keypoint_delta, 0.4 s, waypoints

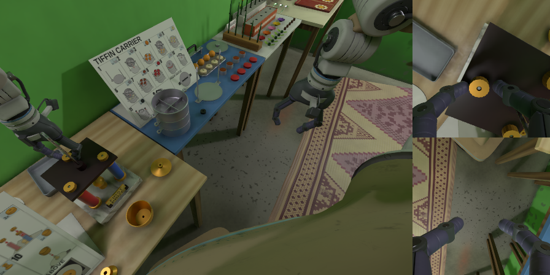R 234 404 337, -9 100 2, -91 -9 40, 45, tips 0 -31 146, 0 31 147. L -384 447 262, 0 100 0, 100 0 -2, 30, tips 0 23 145, 0 -23 147. Base. Camera 624, 0 81 59, 100 0 0

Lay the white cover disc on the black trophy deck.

R500500499504500499496499502t500500500i500500500 L499499499510500500490500501t500505501i500495500 B500500500
